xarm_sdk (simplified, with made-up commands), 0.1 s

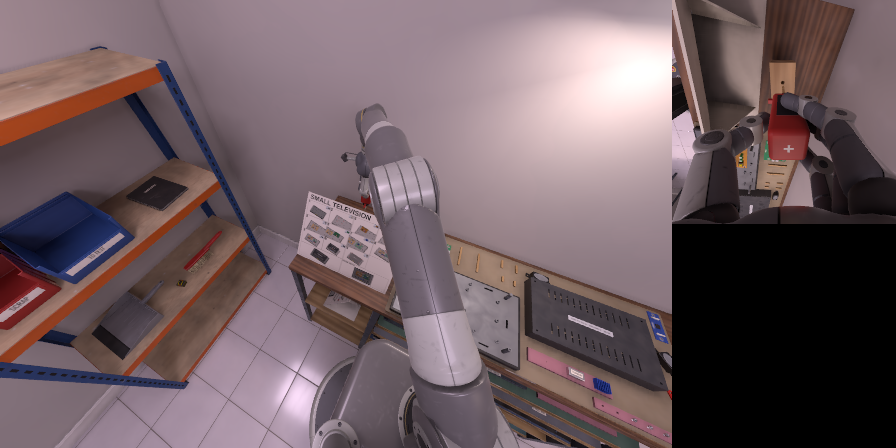R 650 390 1122, 4 -5 -100, 99 14 3, 35, tips 0 -27 174, 30 5 177, 0 31 177, -30 2 177. Base. Head 28 52. Camera 7 192 1742, 54 29 -79, 47 -88 0
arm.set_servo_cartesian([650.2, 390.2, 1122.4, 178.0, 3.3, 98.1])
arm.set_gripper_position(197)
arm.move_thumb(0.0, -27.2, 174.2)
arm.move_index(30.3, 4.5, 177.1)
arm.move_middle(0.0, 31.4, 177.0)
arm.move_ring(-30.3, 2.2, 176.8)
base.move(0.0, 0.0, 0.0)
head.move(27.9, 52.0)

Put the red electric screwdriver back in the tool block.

arm.set_servo_cartesian([649.8, 391.3, 1113.2, 178.0, 3.3, 98.1])
arm.set_gripper_position(115)
arm.move_thumb(0.0, -2.7, 164.5)
arm.move_index(30.3, 1.6, 176.1)
arm.move_middle(0.0, 2.3, 165.9)
arm.move_ring(-30.3, -0.9, 175.4)
head.move(27.8, 51.9)
